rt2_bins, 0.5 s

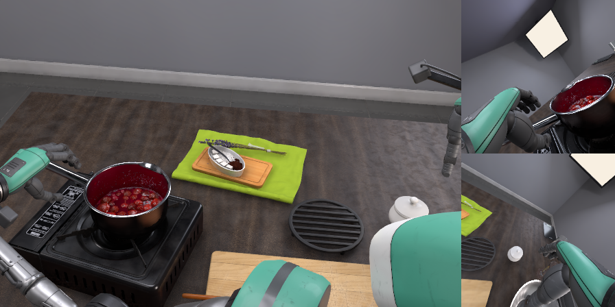R 542 65 351, 0 0 -100, 100 0 0, 96, tips 15 -12 123, 21 106 124, 4 106 125, -13 107 122, -28 104 102. L 287 729 201, 64 -14 -76, -76 4 -65, 56, tips 15 -12 125, 21 -82 125, 4 -82 125, -12 -83 122, -27 -85 109. Camera -246 125 831, 73 34 -59, 44 -89 4

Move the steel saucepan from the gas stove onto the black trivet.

0 128 128 128 128 128 128 0 128 128 128 128 128 128 128 128 128 128 128 128 128 128 128 162 133 104 129 127 128 124 128 125 128 128 131 128 128 131 128 128 131 128 128 131 128
